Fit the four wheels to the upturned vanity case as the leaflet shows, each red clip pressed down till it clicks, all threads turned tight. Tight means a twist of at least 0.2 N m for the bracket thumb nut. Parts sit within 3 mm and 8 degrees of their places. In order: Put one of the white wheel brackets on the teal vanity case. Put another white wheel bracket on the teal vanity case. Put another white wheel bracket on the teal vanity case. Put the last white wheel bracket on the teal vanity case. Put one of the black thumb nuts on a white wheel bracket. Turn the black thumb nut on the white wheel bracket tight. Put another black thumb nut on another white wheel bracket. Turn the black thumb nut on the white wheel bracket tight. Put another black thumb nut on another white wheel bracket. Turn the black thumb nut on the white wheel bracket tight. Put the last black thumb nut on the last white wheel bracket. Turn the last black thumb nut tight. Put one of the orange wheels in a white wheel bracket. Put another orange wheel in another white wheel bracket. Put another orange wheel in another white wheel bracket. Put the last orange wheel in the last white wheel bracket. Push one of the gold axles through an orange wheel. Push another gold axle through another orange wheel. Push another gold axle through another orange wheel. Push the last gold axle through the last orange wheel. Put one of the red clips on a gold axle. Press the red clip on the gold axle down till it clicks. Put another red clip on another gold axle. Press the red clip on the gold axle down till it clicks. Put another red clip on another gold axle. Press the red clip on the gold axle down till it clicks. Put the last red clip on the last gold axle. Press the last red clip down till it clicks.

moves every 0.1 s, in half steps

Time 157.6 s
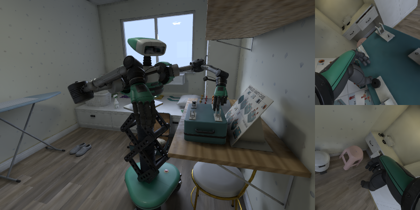C518 R492557372500600500533500406042t515518625i521575625m504576625r488576622l472578609e409538425 L593582469500600500539500592040t509480624i524425626m506425625r490460566l479461559e590522573

L476500523t505498500
L490502535t506501500e499490531
L506502535t506504501e497494530
L518502530t504509502
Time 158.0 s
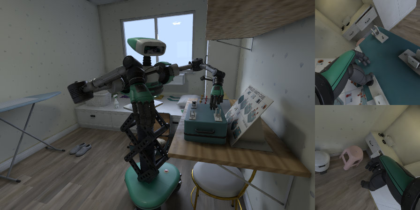C518 R492557372500600500533500406042t515518625i521575625m504576625r488576622l472578609e409538425 L591582474500600500539500592033t516473623i524425626m506425625r490460566l479461559e590520578

L526502519t500511502
L532502508t496512501
L531502497t494510500
L528502486t491507500
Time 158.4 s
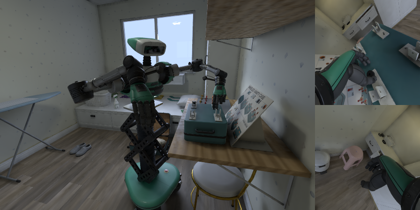C518 R492556372500600500533500406042t515518625i521575625m504576625r488576622l472578609e409538425 L596582476500600500538500592048t520488625i524425626m506425625r490460566l479461559e590522579

L518500476t490501500
L507500470t492496500
L493500471t496494500
L478500477t499493500
